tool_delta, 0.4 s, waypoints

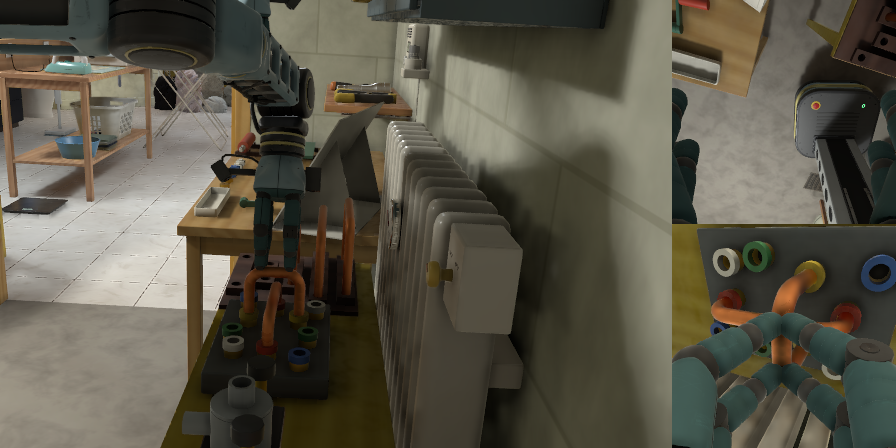R -61 298 794, 0 93 -37, 0 37 93, 0, tips 19 -8 131, 19 5 131, -19 5 131, -19 -8 131. L -155 80 1227, 0 100 0, 28 0 -96, 112, tips 19 66 131, 19 -66 131, -19 -66 131, -19 66 131. Base. Camera 1119, 2 30 96, 100 -6 0

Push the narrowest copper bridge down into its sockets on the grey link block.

R501507518500501501500t499521488i500470480m500472481r500529481 L500500500500500500500
